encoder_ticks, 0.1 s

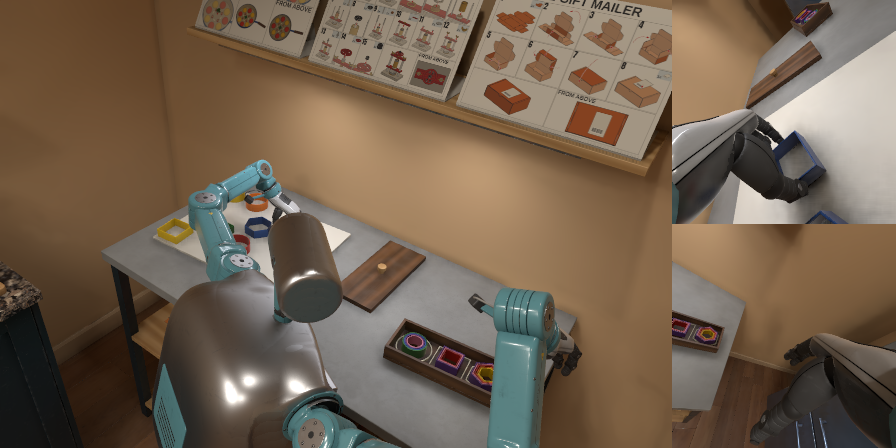R joints 145 63 -67 97 95 -116 35, 436 -363 389, 0 0 -100, 100 0 0, 96, tips 15 -12 123, 21 106 124, 4 106 125. L joints 90 93 -78 60 129 -78 -79, 415 638 38, 0 0 -100, -75 66 0, 40, tips 15 -9 125, 15 -84 126, 7 -44 70. Torso joints 167. Base. Camera -190 -759 1110, 40 72 -56, 89 -45 6
3701,2768,1288,3152,3129,733,2448,96,15,-12,123,21,106,124,4,106,125,3067,3107,1159,2736,3514,1163,1152,40,15,-9,125,15,-84,126,7,-44,70,167,0,0,2048

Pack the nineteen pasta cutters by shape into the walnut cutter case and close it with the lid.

3701,2768,1288,3151,3128,733,2448,96,15,-12,123,21,106,124,4,106,125,3069,3107,1163,2736,3510,1159,1155,25,15,-20,124,16,-74,126,7,-44,67,167,0,0,2048
